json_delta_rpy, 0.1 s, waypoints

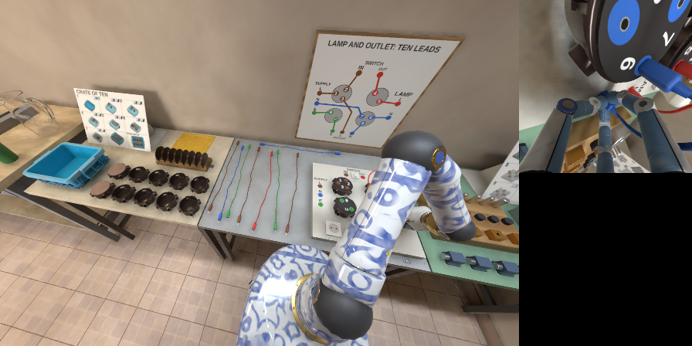R 438 -363 49, 57 -16 -81, 78 -20 59, 3, tips 0 -5 142, 11 5 145, -11 5 145. Base. Head 12 52. Camera 12 168 717, 61 12 -78, 20 -98 0

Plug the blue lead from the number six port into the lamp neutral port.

{"arm": {"position": {"x": 2.0, "y": 0.4, "z": -4.0}, "rotation": {"roll": 0.1, "pitch": 0.3, "yaw": 0.1}, "grip": 0.00, "thumb": {"thumb_x": 0.0, "thumb_y": -1.0, "thumb_z": -0.5}, "index": {"index_x": -11.5, "index_y": -4.5, "index_z": -7.5}, "middle": {"middle_x": 11.5, "middle_y": -4.6, "middle_z": -7.5}}, "base": {"forward": 0.0, "left": -0.1, "turn_left": 0.0}}
